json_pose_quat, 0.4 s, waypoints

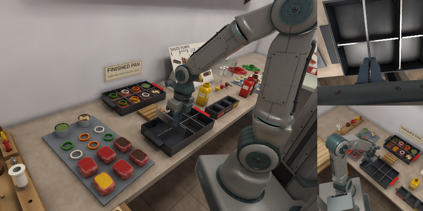R 246 -244 103, 0 -1 -100, -84 -55 0, 2. Base. Camera 473 369 578, -19 -83 -53, -98 15 12
{"arm": {"position": [0.246, -0.244, 0.103], "rotation": [0.001, 0.880, -0.475, 0.003], "gripper": 0.002}, "base": [0.000, 0.000, 0.000]}

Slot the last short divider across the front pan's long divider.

{"arm": {"position": [0.244, -0.240, 0.101], "rotation": [0.002, 0.887, -0.462, 0.001], "gripper": 0.000}}
